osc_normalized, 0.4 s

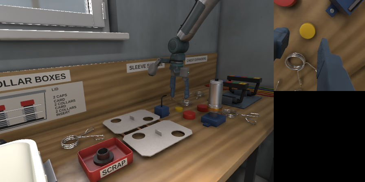R 655 -212 860, 7 1 -100, 99 10 7, 55. Camera 360 553 1099, 55 -80 -25, -83 -56 -4

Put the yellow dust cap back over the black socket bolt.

[-0.003, -0.002, -0.014, 0.000, 0.000, 0.000, -0.22]
